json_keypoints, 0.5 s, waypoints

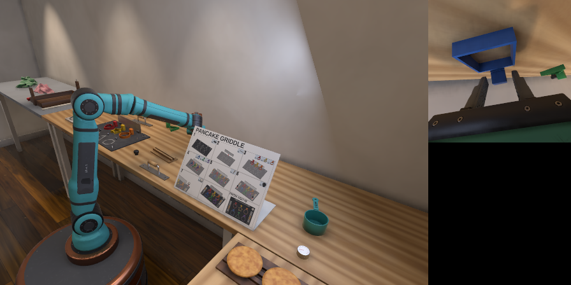R 775 -142 34, 61 44 -66, -58 82 0, 48. Base. Camera -375 -1085 695, 74 52 -43, 58 -81 3
{"arm": {"points": [701.3, -194.4, 112.8, 794.7, -169.7, 33.9, 755.4, -114.4, 33.9]}, "base": [0.0, 0.0, 0.000]}

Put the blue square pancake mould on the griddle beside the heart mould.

{"arm": {"points": [703.5, -192.3, 107.3, 785.4, -151.3, 28.4, 769.3, -128.6, 28.4]}, "base": [0.0, 0.1, 0.000]}
